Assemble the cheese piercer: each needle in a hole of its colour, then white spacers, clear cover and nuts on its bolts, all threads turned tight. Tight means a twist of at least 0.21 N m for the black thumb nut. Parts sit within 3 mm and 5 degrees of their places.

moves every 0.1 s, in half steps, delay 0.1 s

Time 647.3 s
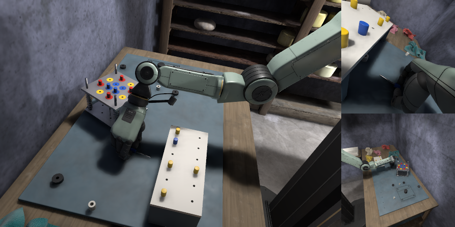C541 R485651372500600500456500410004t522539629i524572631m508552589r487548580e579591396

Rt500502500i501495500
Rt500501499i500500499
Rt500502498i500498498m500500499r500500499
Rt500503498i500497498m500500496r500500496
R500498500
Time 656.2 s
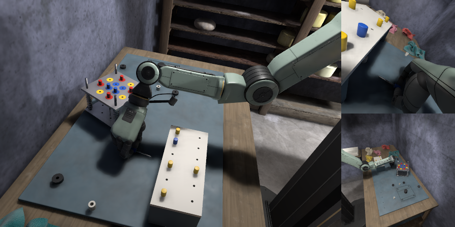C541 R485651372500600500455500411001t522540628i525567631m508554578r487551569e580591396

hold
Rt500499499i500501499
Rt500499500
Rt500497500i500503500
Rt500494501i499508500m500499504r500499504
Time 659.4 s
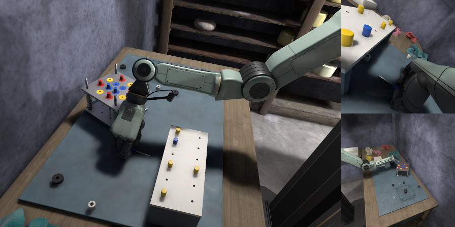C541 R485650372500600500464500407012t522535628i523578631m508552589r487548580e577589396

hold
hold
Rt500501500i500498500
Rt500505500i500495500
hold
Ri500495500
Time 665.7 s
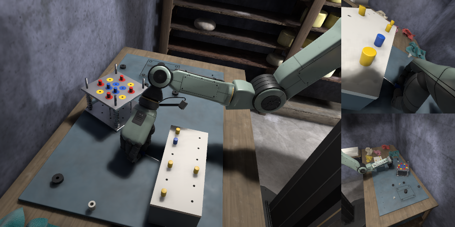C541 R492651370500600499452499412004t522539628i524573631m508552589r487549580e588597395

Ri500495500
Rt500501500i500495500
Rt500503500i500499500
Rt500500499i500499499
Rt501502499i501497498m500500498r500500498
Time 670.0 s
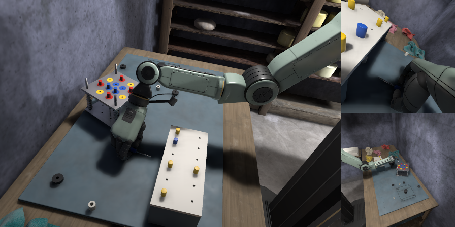C541 R485650371500600500455500411010t522535629i523577631m508552589r487548580e580591396

R500460500
R500452500
R500456500
R500464500
R500480500
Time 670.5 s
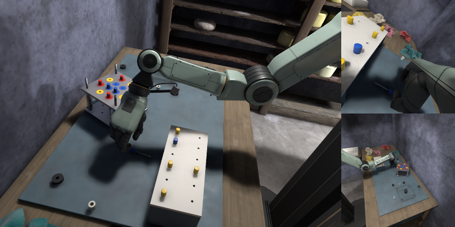C541 R485640371500600500455500411010t522535629i523577631m508552589r487548580e579591396

hold
hold
hold
R501514502498496501500t500499500i500501500
R500530503498490501500
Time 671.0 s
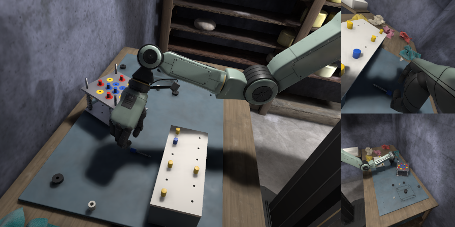C541 R485637371500600500455500411010t522535629i523577631m508552589r487548580e579591396

R500540503500488500500
R498542501500490500500
R500538500500494500500
R500532500
R500524500
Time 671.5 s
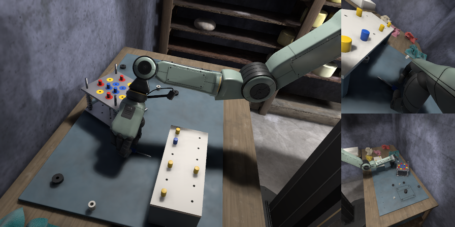C541 R485648372500600500463500407011t522535629i523578631m508552589r487548580e577589396

R500516500
R500508500
hold
hold
Rt500501500i500498500
Rt500505500i500495500
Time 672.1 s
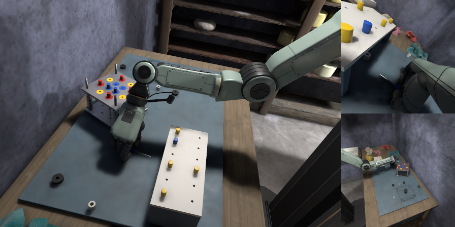C541 R485651372500600500462500407011t522535629i523578631m508552589r487548580e577589396

hold
Ri500495500
Ri500495500
Rt500501500i501495500
Rt500501500i501495500
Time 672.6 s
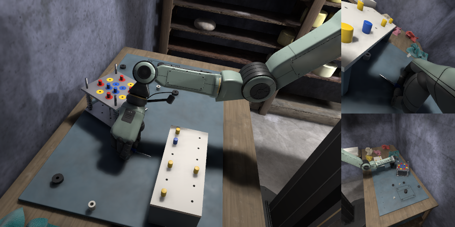C541 R485651372500600500462500407002t522540629i524570631m508552589r487548580e577589396

Rt500503500i500497500
Rt500501499i500499499
Rt501503498i501497498m500500497r500500497
R500500500m500499496r500500496
R500492500t501504499i501496498m500500496
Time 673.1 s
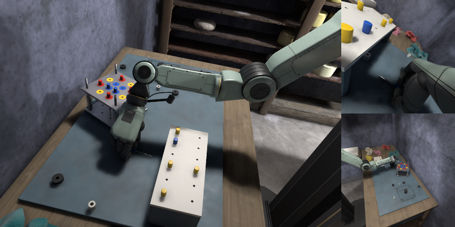C541 R485651372500600500462500407000t522541628i525568631m508552588r487549578e577589396

R500482500m500500496r500500497
R500478500m500500496r500500497
R500478500m500500496r500500497
R500470500m500500496r500500497
R500466500500502500500
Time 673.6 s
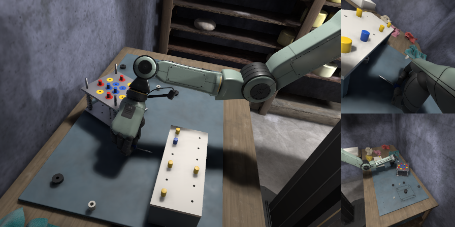C541 R485646372500600500462500407000t522541628i525568631m508552581r487549573e577589396

R500474500500508500500m500501498r500501497
R500488497500510500500
R500512497500510500500
R502534499499508498500r500502499
R502536499
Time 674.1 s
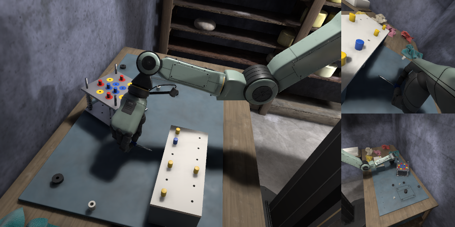C541 R485644371500600500456500410000t522541628i525568631m508553578r487550570e579591396

R500526500
R500520500501500502500
R500518500
hold
R500502500
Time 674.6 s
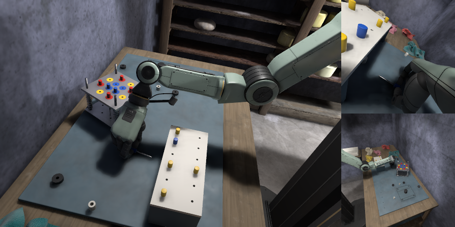C541 R485651371500600500455500411000t522541628i525568631m508553578r487551569e580591396

hold
hold
Rt500502499i500498499
R500500500t499500500i500499500
Rt500499500i500501500
hold
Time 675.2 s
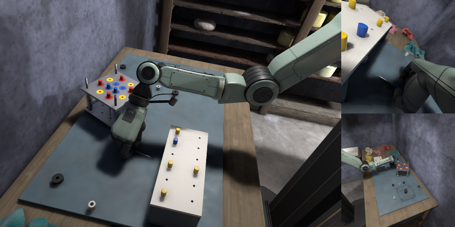C541 R485651371500600500455500411001t522540629i525568631m508553578r487551569e580591396

Rt501499500i500501500
Rt500498500i500502500
Rt500495500i499505500m500500501
Rt500495500i499508500m500499505r500498505
Rt500497500m500500507r500499506
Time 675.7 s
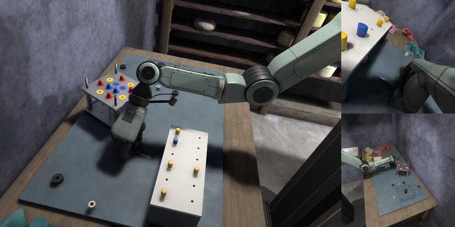C541 R485651371500600500455500411007t522537629i524573631m508553579r487551569e580591396

Rt500499500m500500507r500499507
Rt500501500m500500505r500499506
Rm500500504
hold
hold
hold
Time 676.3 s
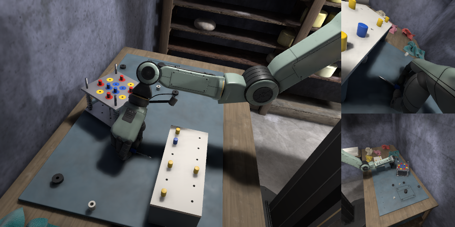C541 R485651371500600500455500411010t522536629i524577631m508553589r487549579e580591396

Rr500500501
R500492500
R500478500
R500464500
R500454500
R500454500
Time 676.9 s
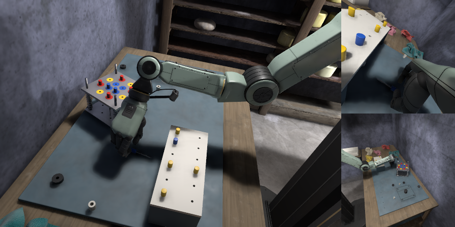C541 R485645371500600500455500411010t522536629i524577631m508553589r487549580e580591396

R500460500
R500472500
hold
R500498500
hold
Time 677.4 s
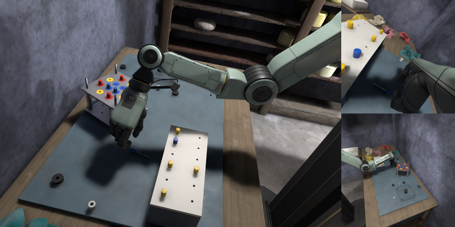C541 R485637371500600500455500411010t522536629i524577631m508553589r487549580e579591396

hold
R501516502500498500500t500499500i499501499
R501532502
R501540502500496500500t500499500
R501540502500496500500
R501538502
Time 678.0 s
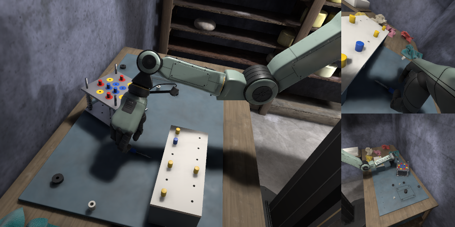C541 R485643372500600500457500410011t522535629i523578630m508553589r487549580e579591396

R500532500
R500524500
R500516500
R500508500
hold
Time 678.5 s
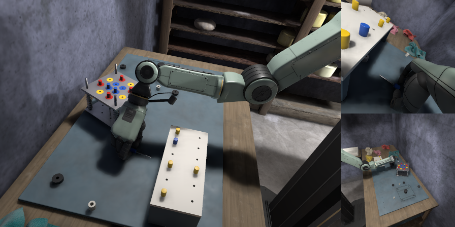C541 R485651372500600500457500410011t522535629i523578630m508553589r487549580e579591396

hold
Rt500502500i500499500
Rt500505500i500496500
hold
Ri501496500
Ri501495500
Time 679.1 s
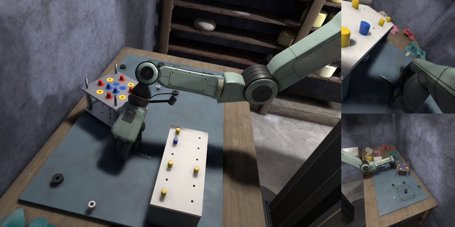C541 R485651372500600500457500410005t522539629i524575630m508553589r487549580e579591396

hold
Rt500501500i500496500
Rt500503500i500496500
Rt500503500i500496500
Rt500500499i500499500
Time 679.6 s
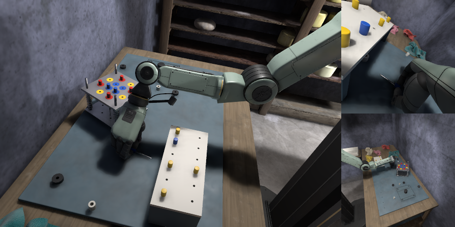C541 R485651372500600500457500410000t522541629i524569631m508553589r487549580e579591396

Rt500501498i500498498m500500498r500500498
Rt501502498i501497498m500499496r500500496
R500498500t501504499
R502490499m500500496r500500496
R502480499i500497499m500500496r500500497
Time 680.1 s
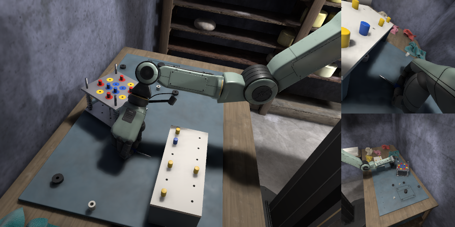C541 R485651372500600500457500410000t523542628i525568630m508552586r487549576e579591396

R500476500t500503499m500500496r500500497
R500474500m500500496r500500497
R498466501m500500497r500501497
R500464500500502500500
R499488498500504500500m500501498r499501498
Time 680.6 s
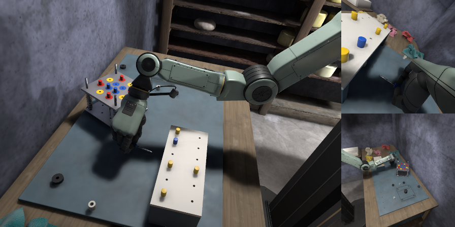C541 R485643372499600500457500410000t522542628i524568630m508552579r487550571e579591396

R500520497499504498500
R499534498
R499532498
R500526500
R501522502
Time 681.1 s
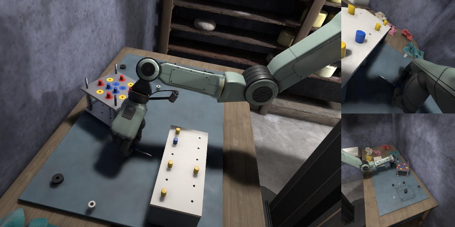C541 R485648371500600499455500411000t522542628i524568630m508553578r486550569e579591396

R501512502
hold
hold
hold
Rt500501500i500499500
Rt500499500i500501500
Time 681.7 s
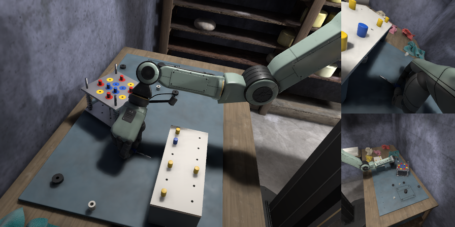C541 R485651371500600499455500411000t522542628i524568630m508553578r486550569e580591396

hold
Rt500499500i500501500
Rt500499500i500501500
Rt500497500i499503500
Rt500494500i499507500m500499503r500499503
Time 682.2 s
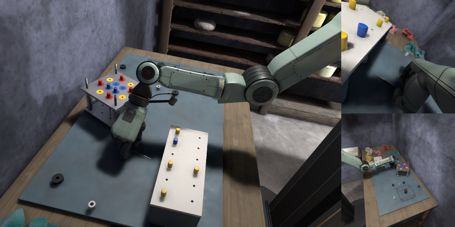C541 R485651371500600500455500411002t522540628i524570631m508553578r486550569e580591396

Rt500496500m500500507r500499506
Rm500499508r500499507
Rm500500507r501499506
hold
Rm500500503r500500502
